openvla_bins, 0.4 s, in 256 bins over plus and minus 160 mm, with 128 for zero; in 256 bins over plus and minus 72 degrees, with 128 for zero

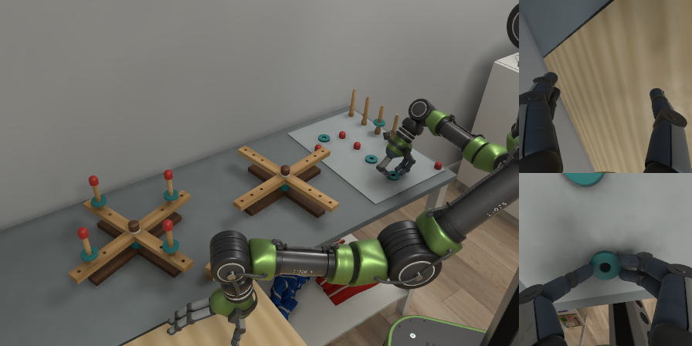R 450 6 1647, 0 79 62, 90 -27 35, 31, tips 0 -24 129, 12 23 131, -12 24 131. L -113 336 1027, -53 70 48, 84 36 40, 126, tips 0 75 145, 12 -74 147, -12 -74 147. Base. Camera 1033, 1 -79 -62

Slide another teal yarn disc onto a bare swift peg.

134 61 113 128 143 140 32 128 130 127 128 127 127 128 127 127 128 128 128 128 128 128 255 128 128 128 128 128 128 128 128 128 128 128 128
